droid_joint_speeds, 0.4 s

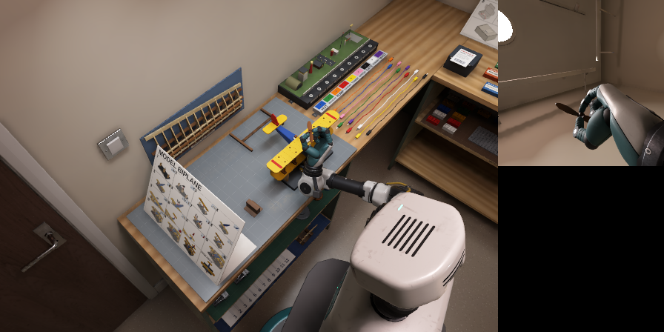R joints -14 45 83 -112 -98 -138, 323 -465 1217, 62 -1 78, -61 -63 48, 4, tips 17 32 107, 19 56 109, 7 45 62, -10 43 56, -22 42 51. Torso joints 449. Base. Camera 105 239 2071, 31 -48 -82, -87 -49 -4

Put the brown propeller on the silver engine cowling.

[-0.17, 0.00, -0.26, -0.14, 0.08, -0.31, 1.00, 0.000, 0.000, 0.000, 0.000, 0.000, 0.000, 0.000, 0.000, 0.000, 0.000, 0.000, 0.000, 0.000, 0.000, 0.000, 0.000, 0.000, 0.000, 0.000]
